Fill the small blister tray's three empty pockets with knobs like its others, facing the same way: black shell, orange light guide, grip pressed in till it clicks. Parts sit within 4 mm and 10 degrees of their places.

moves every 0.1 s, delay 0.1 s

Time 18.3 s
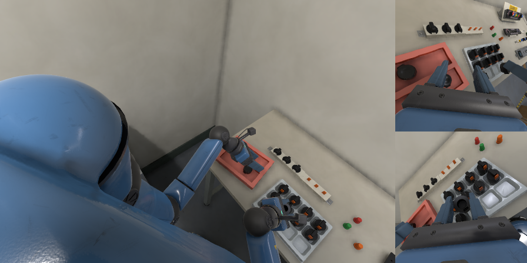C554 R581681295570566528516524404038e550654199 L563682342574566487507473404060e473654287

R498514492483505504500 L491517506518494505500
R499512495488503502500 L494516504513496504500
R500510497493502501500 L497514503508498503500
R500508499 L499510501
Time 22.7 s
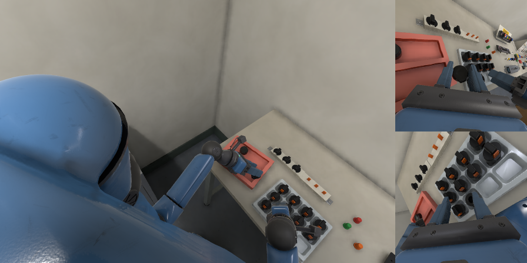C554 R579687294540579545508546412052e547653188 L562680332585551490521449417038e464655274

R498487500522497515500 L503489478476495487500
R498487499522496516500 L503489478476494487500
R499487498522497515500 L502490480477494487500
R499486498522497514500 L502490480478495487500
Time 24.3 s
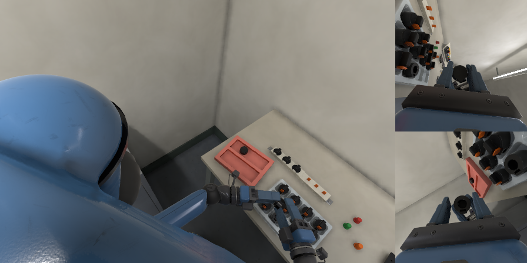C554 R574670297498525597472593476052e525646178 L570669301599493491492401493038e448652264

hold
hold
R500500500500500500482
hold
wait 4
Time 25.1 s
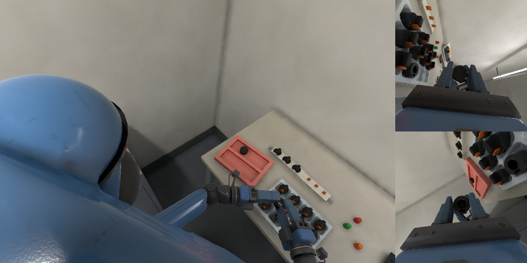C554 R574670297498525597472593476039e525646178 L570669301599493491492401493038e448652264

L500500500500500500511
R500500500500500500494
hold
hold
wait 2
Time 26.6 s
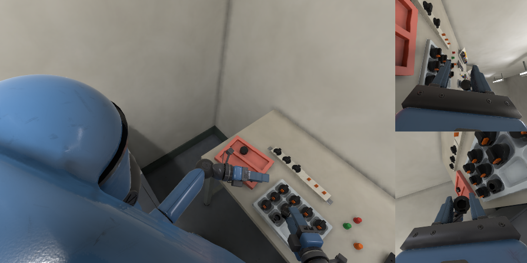C554 R580674290503548588500588452038e523647181 L564673323598517488511408462049e458654267

R507510493482496477500 L496509536525504516500
R508510493482495477500 L496509536525504516500
R508510493481495478500 L496509536525503516500
R508510494481496478500 L496509537525503517500
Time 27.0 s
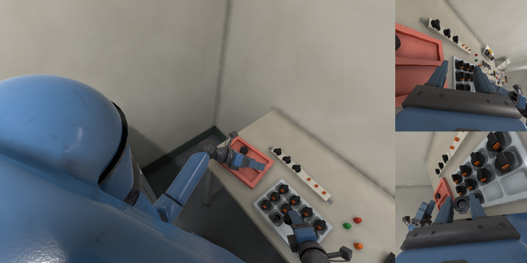C554 R584679286518567572531565431038e529647178 L562677339590543494527434430060e466655276

R507510494481496477500 L495508540525503517500
R507510494481496478500 L495509541524503516500
R506511495482496479500 L495511542522503514500
R506511496484497481500 L495514539520503513500
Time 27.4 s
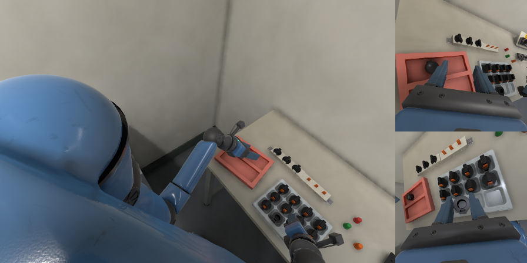C554 R587683284538576553553529420038e539649178 L560681357577563510534473410060e471654285

R504509497488498486500 L496518527515501510500
R503508498493498491500 L498519514509500506500
R501507498497499495500 L499514505504500502500
R500506498 L499507501
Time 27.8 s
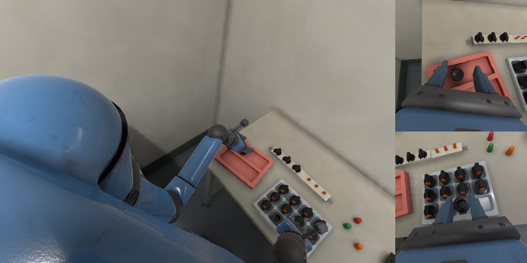C554 R589688282553574540559501419038e544650180 L559689369567570523534499406060e474653289

R500503499 L499503499500500500500
R500501500
hold
hold
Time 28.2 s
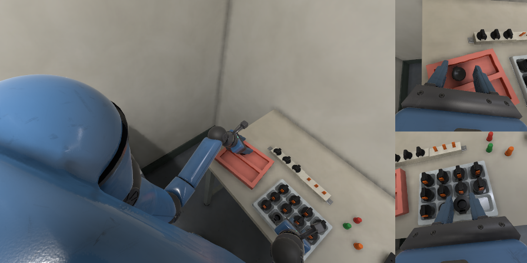C554 R589689282554574540559500419038e545650180 L559691370567570524534500406060e474653289

R500505500 L500503500500500500489
R500510500 L500507500
R500515500 L501510500
R500519500 L501512500
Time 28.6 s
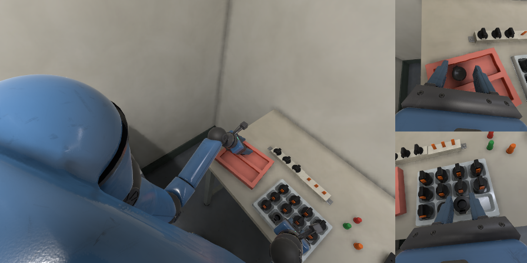C554 R589692282554574540559500419038e545650180 L559693370567570524533500406054e474653289

R500517500 L501510500
R500513500 L500507500
R500508500 L500503500
R500504500 L500502500
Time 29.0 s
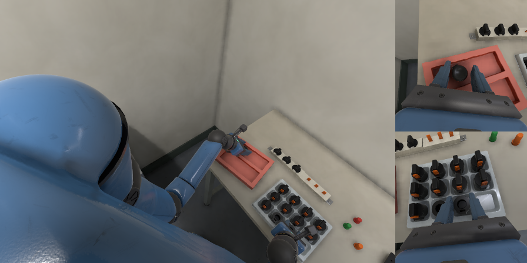C554 R589699282554574540559500419038e545650180 L559697370567570524533500406049e475653289

R500502500
hold
R500500499499500500510 L500500499500500500485
hold
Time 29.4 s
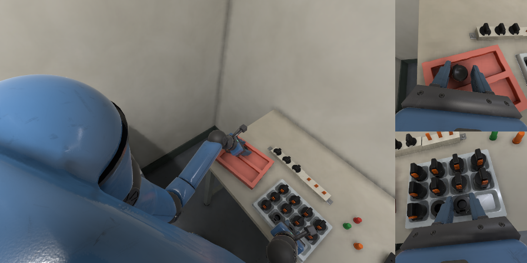C554 R589700282554574540559500419038e545650180 L559698370567570524534500406049e475653290

R500500500
hold
hold
hold
R500492500 L499492500500500500495
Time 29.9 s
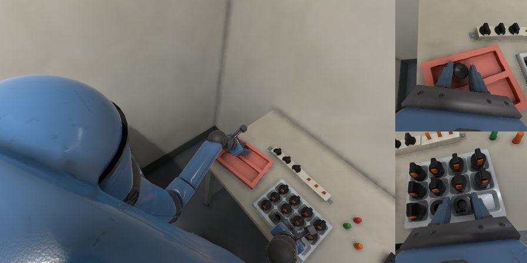C554 R589700282554574539559499419048e545651180 L559698369567570524534500406037e475653289

R499484501500500502500 L499484500501501499500
R497476506500499510500 L500476497506506496500
R495472514499498519500 L501472493511512492500
R492479523499497525500 L501474488514515488500
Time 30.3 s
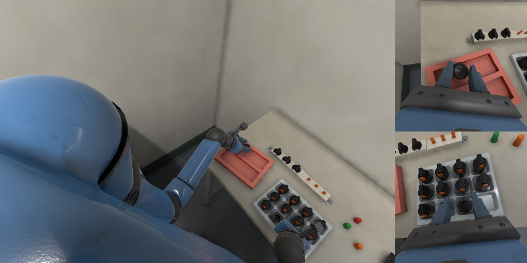C554 R588692284546580540560506420048e544651182 L559690369572566524527505404037e474653288

R490489530499496527504 L500479484516517486500
R490494531499496528500 L499484481516518486500
R490496529499496529500 L499487480516518486500
R490497527499496529500 L498490479517518486500
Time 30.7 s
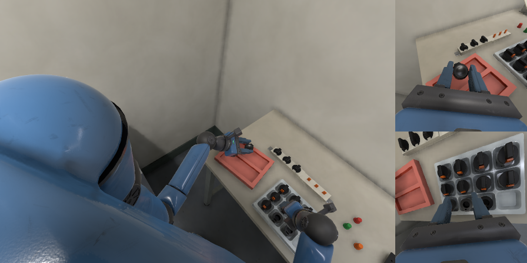C554 R584687296507591540557529423050e546654200 L559681361588545516505524403037e469654282

R490496526498497528500 L498491479517518487500
R490495525498497528500 L497492478517518487500
R490494525499496529500 L497491479517519486500
R491493525499496529500 L497491479517519486500
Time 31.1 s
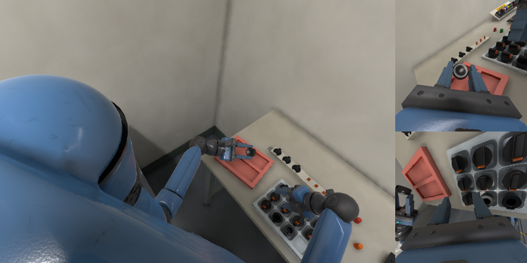C554 R580686308466586537544550425052e556654219 L557677352597523499487549414037e467655280

R491493526499497528500 L496491478517518487500
R492492526499497528500 L496492476517518487500
R492491527499497528500 L495492476517518487500
R493491527499497526500 L494492477516517487500
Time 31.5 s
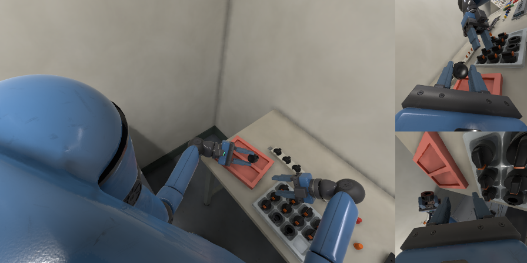C554 R576683320431564533522563426052e568649234 L556673342597506476479573435037e468654283

R493492528499497525500 L494493477515516488500
R490491527499498523500 L498495477513515490500
R485490524499498520500 L504496478512514491500
R482492514499498513500 L510499485508509493500
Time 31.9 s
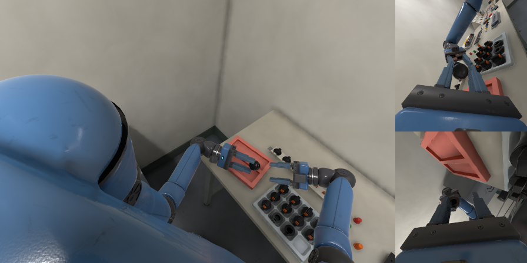C554 R572678332411534529501567425052e579639250 L554671331589498454480588457037e470654287

R481493504 L515502496504504497500
R484496498500500501500 L513503501
R490498497 L509502501
R496499498
